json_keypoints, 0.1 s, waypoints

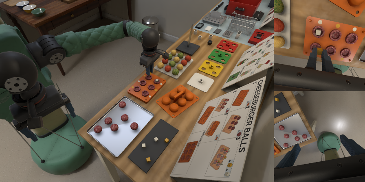R 637 77 1139, 0 0 -100, 0 -100 0, 110. L 505 599 939, 1 0 -100, 17 -99 0, 14. Base. Camera 1009 109 1579, -52 41 -75, 65 76 -4
{"right": {"points": [637.2, 77.7, 1258.6, 636.9, 142.4, 1138.5, 636.9, 12.4, 1138.8]}, "left": {"points": [503.7, 598.7, 1059.2, 507.5, 581.8, 939.2, 501.7, 615.5, 939.2]}, "base": [0.0, 0.0, 0.000]}

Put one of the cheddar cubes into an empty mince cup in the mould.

{"right": {"points": [637.4, 77.4, 1258.8, 637.2, 142.2, 1138.7, 637.2, 12.2, 1138.9]}, "left": {"points": [489.6, 605.3, 1041.2, 492.9, 590.2, 921.1, 486.7, 621.8, 921.3]}, "base": [0.1, -0.1, 0.001]}
